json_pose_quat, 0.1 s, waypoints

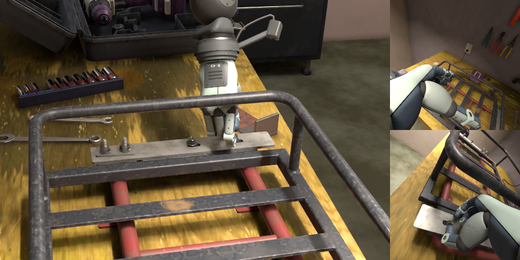R 523 -136 977, -21 8 -98, 68 73 -9, 10, tips 14 23 91, 14 55 92, 6 36 62, -8 34 55. L 516 159 1351, 33 -78 -53, -86 -48 17, 81, tips 13 10 103, 18 -89 104, 3 -89 105, -11 -90 102. Camera 1046 505 1470, -50 -71 -50, -83 56 2
{"right": {"position": [0.523, -0.136, 0.977], "rotation": [0.110, -0.370, -0.923, 0.003], "gripper": 0.010, "thumb": [0.014, 0.023, 0.091], "index": [0.014, 0.055, 0.092], "middle": [0.006, 0.036, 0.062], "ring": [-0.008, 0.034, 0.055]}, "left": {"position": [0.516, 0.159, 1.351], "rotation": [0.309, 0.772, -0.409, 0.376], "gripper": 0.081, "thumb": [0.013, 0.010, 0.103], "index": [0.018, -0.089, 0.104], "middle": [0.003, -0.089, 0.105], "ring": [-0.011, -0.090, 0.102]}}

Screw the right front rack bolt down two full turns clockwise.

{"right": {"position": [0.524, -0.136, 0.977], "rotation": [0.111, -0.382, -0.918, 0.002], "gripper": 0.004, "thumb": [0.015, 0.028, 0.091], "index": [0.015, 0.050, 0.092], "middle": [0.006, 0.037, 0.062]}, "left": {"position": [0.517, 0.160, 1.351]}}
